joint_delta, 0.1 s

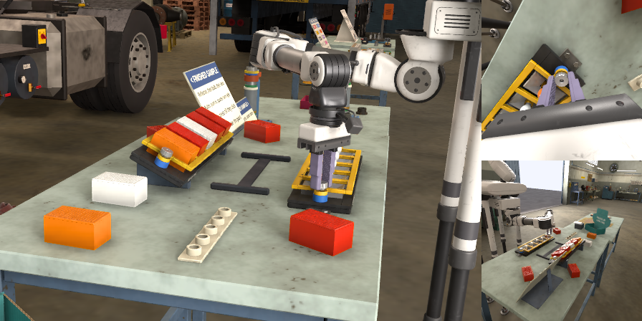R joints 9 96 -86 133 -83 89 -22, 428 297 58, 0 0 -100, 56 83 0, 25. Torso joints 625. Base. Camera 338 1579 427, 19 -95 -25, -98 -21 4

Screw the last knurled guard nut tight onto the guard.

R501515498499510489757490 T497
